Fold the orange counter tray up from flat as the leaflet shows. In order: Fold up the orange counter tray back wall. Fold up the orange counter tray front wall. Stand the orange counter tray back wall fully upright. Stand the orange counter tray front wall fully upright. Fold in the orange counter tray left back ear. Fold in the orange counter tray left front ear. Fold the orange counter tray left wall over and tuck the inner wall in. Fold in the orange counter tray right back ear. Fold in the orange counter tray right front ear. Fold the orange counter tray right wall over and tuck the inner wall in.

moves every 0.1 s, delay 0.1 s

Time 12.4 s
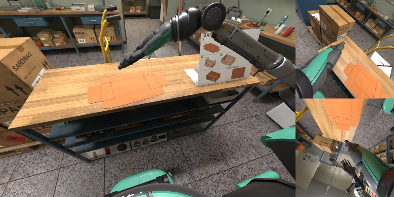C549 R484523336413459528452584475028t556604574i527641601m504654602r482645597l461620589e607547290 L419532314542562566591470471028t555396574i526359601m505347602r482355598l460379588e378554231

R508464518455508541500e500517495
R518470530454511540500e499517495
R525483538453512538500e499519494
R530499544451514534500e499519493
R533517545450515530500e498519493
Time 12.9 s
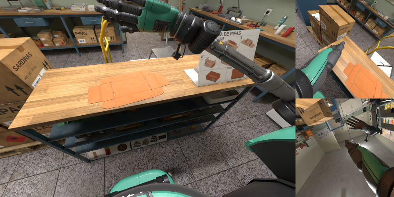C549 R495512354458461582412496453028t556604574i527641601m504654602r482645597l461620589e607555287 L419533314542562566591470471028t555396574i526359600m505347602r482355598l460379588e378554231

R533532542450516527500e499519492
R532546535451516524500e499518491
R529557526451515520500e500516491
R526565515452514516500e500515491
R522568504454513513500e500513491
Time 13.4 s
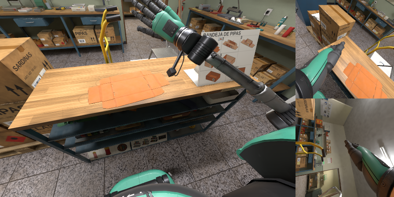C549 R512540371487534593420440511028t556604574i527641601m504654602r482645597l461620589e607563283 L419532314542562566591470471028t555396574i526359600m505347602r482355598l460379588e378554231

R518566493456512510500e500511491
R515562484459510507500e500510491
R512556477462508505500e501509492
R510549473466507504500e501508493
R508541472470505502500e500507494
